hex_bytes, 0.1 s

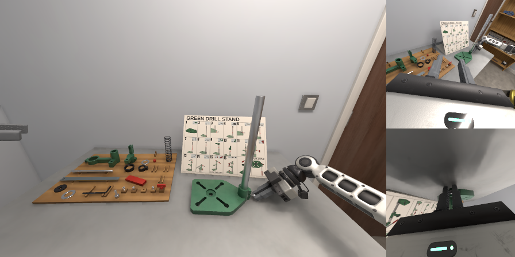R 251 430 382, -71 70 5, -4 3 -100, 9. L -386 107 259, 75 26 61, 63 0 -77, 38. Base. Head -5 21. Camera 447, 0 36 93, 100 0 0

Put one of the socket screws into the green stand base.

7EF803812800800800FF8800800800800800800A75800800800800800
